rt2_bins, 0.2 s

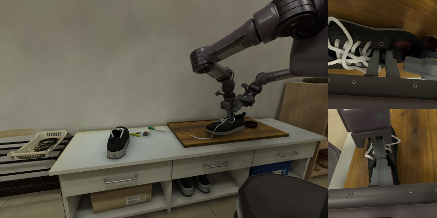R 497 5 556, -14 75 -64, 98 19 1, 0. L 489 41 521, 13 -32 -94, 17 -92 34, 11. Base. Camera -331 704 808, 94 -25 -25, -25 -97 2

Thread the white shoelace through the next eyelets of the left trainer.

0 128 128 128 128 128 128 254 128 127 124 128 128 128 229 128 128 128
